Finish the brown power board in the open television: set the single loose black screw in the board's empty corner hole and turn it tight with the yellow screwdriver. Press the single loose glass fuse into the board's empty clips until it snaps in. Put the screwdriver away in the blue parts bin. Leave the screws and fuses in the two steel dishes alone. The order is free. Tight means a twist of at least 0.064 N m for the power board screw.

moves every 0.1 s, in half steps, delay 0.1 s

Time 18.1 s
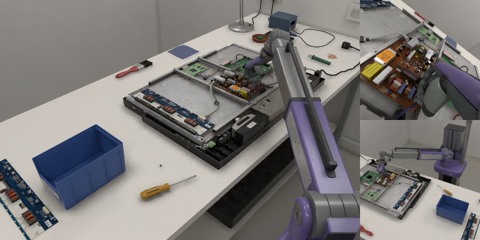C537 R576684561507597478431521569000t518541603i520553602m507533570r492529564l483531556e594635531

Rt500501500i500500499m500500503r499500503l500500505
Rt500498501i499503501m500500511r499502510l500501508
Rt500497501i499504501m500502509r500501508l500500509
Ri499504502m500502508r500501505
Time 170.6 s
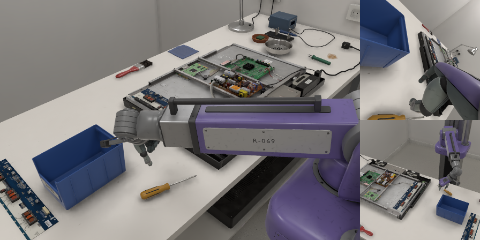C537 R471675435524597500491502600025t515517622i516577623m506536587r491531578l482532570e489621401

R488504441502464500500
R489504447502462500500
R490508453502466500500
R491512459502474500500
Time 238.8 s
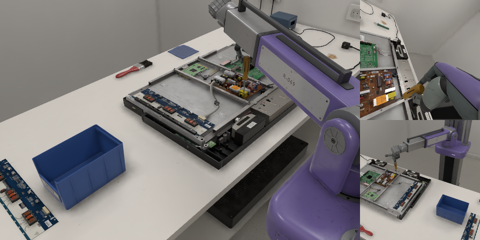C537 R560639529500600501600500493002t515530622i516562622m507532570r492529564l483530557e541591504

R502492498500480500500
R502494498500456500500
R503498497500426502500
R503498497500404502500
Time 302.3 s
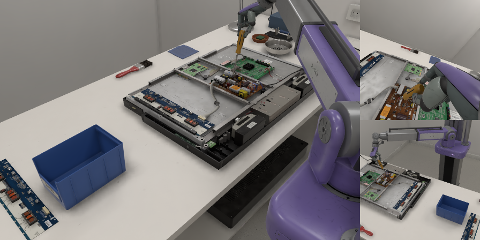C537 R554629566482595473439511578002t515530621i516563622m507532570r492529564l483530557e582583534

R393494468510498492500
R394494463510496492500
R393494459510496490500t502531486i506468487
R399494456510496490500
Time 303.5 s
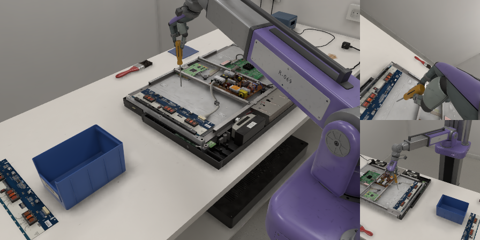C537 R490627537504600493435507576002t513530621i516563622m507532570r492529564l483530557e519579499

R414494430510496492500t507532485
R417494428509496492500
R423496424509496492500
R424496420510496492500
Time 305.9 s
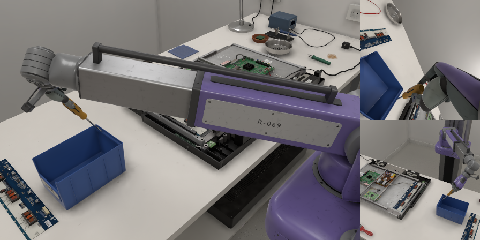C537 R417626441535587535427502568002t517530622i516562622m507532570r492529564l483530557e447584403

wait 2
R502496502
R505496503
hold
R505498503
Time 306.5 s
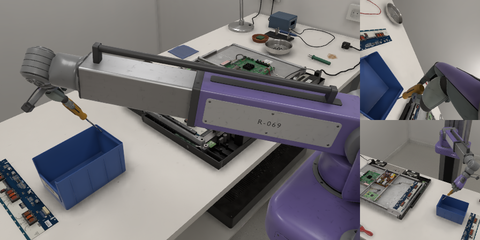C537 R417626441535587535427502568002t517530622i516562622m507532570r492529564l483530557e447583403

Rt503532485
hold
R502496500
hold
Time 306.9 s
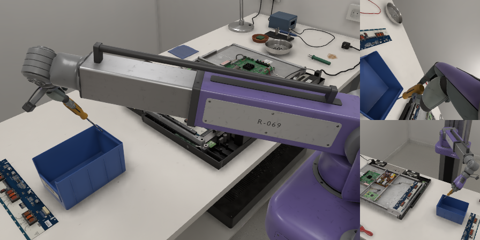C537 R418626442535587535427502568002t516530622i516563622m507532570r492529564l483530557e447584403

hold
hold
R502514502
R502534500502500500500
R502554500
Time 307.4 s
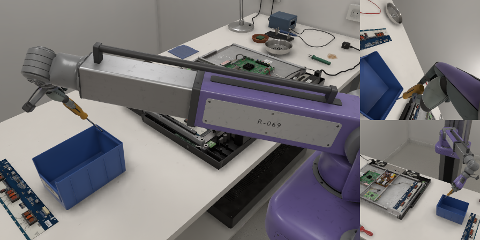C537 R417630442535587536427502568002t516530622i516563622m507532570r492529564l483530557e447587403

R500566502500502500500
R501574504
R501574504
R503574503
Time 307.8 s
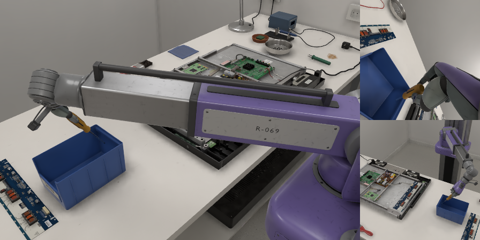C537 R417646442536586535427502568002t516530622i516563622m507532570r492529564l483530557e447600404

R505572503
R505558503
R502544500
R493532487497500505500
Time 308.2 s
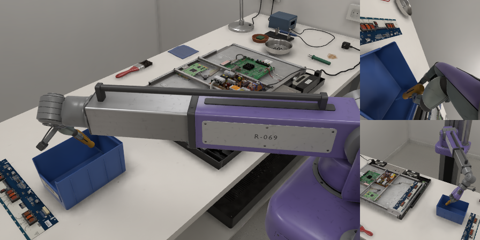C537 R417659443536586535427502569002t516530622i516563622m507532570r492529564l483530557e447612404

R480528476493500508500
R474528475490502508500
R474532473490502508500
R477534476490502508500
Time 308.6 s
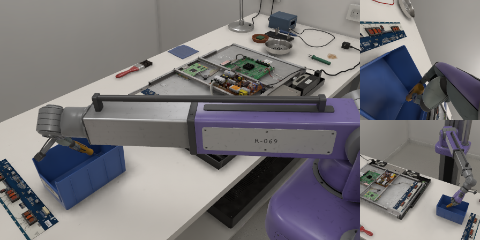C537 R412666437531590530428502569002t515530622i516563622m507532570r492529564l483530557e443616402

R479538476490500508500
R479540480490500508500
R484540481490502510500
R486542483490502510500
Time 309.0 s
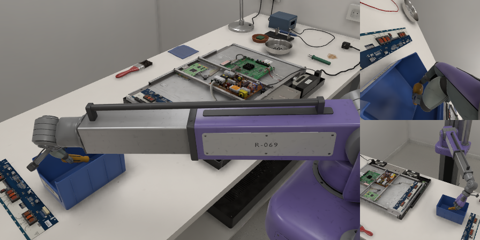C537 R407674433527593524428503569002t515530622i516563622m507532570r492529564l483530557e441623400

R486544484490502508500
R487546488490502508500
R492546491490502510500
R496542493492500510500
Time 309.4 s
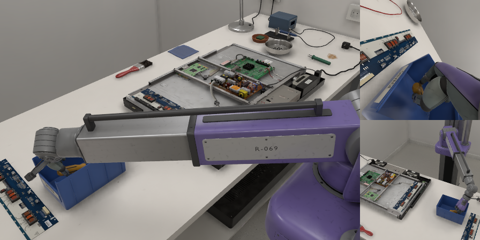C537 R404684429522596517429504570002t515530622i516563622m507532570r492529564l483530557e440631400

R497532495493500508500
R500524498493500506500
R498518498
R500508498
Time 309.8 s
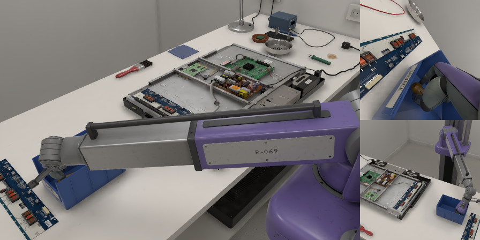C537 R403692428518598512429504570002t515530622i516563622m507532570r492529564l483530557e441636401

R502500500498500502500
hold
hold
R504498499
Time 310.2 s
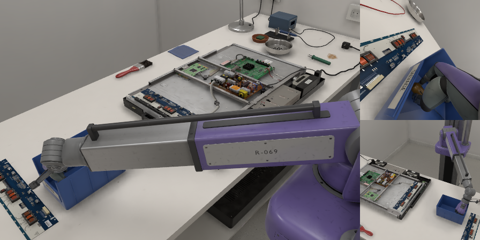C537 R403692428517598512429504570002t515530622i516563622m507532570r492529564l483530557e441636402

R502502500498502498500
R500504500495502495500
R500506502492502493500
R504506501493502495500
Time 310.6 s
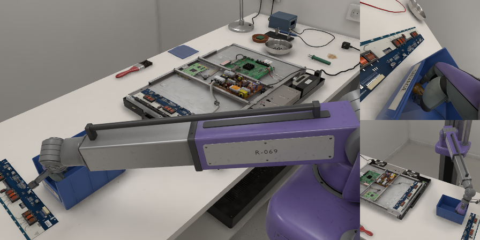C537 R403694428521597508430509571002t515530622i516563622m507532570r492529564l483530557e439636403

R504502499
R502500500498500498500
hold
hold
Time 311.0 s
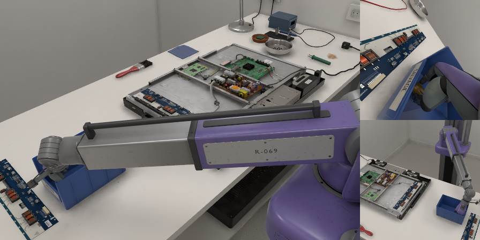C537 R403694428522597507430511571002t514530622i516563622m507532570r492529564l483530557e438636403

Rt503525490i504476492
Rt501509497i501492498r500500499l500501500
Rt500499500i500501500r500500501l500500501
Rr500500501l500499500
Rt500499500r499500500l500499500
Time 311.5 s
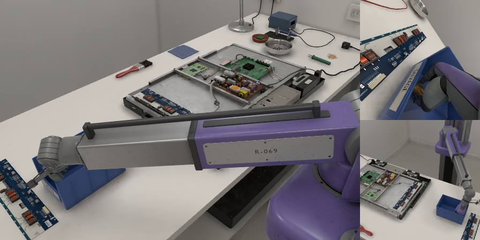C537 R403694428522597507430511571005t514528622i515565623m507532570r493529565l483530557e438636403

Rt500499500i499500500r500500499
Rt500498499i499502500
Rt501494499i500507500m500500504r500500503l500501504
Rt501492500i500509500m500501507l500501505
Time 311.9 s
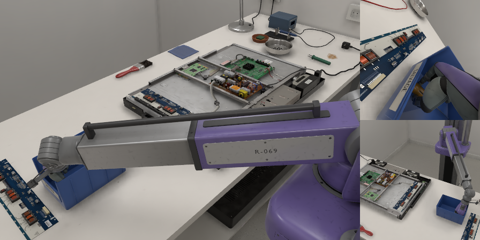C537 R403694428522597507430511571009t514526621i515567623m507532570r493529565l482530557e438636403

Rt501494500m500503512r499501509l500501510
Rt500497501l500501506
Ri500501500m500501505r499501506
Rm499501503r500501503l500501502
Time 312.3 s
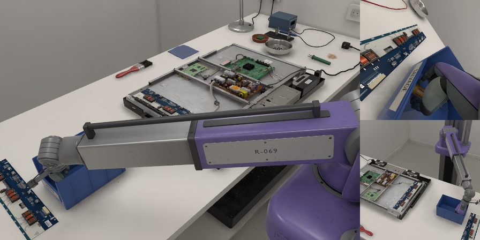C537 R403694428522597507430511571020t515520622i515575623m507535582r492530574l482531565e438636403

Rt500501500m499501503r500501503l500501502
Rr500501503l500501505
Rm500501503
Rm500501503
R502494500
R505474497
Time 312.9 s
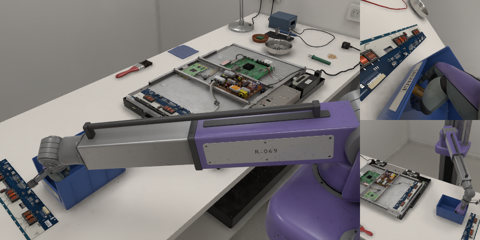C537 R403694428522597507430511571020t515521622i515575623m506536586r492531578l482532570e438636403

R507450496
R507420496
R504400499
R505390505
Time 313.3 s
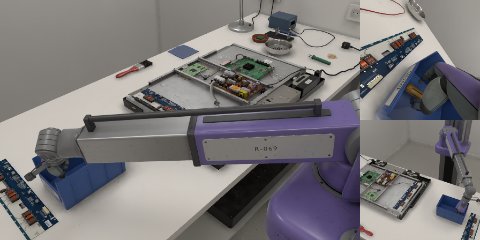C537 R404682427522597507430510571020t515521622i515575623m506536586r492531578l482532570e439623403

R510392516
R519406541500500502500
R531426567
R541456585501500504500
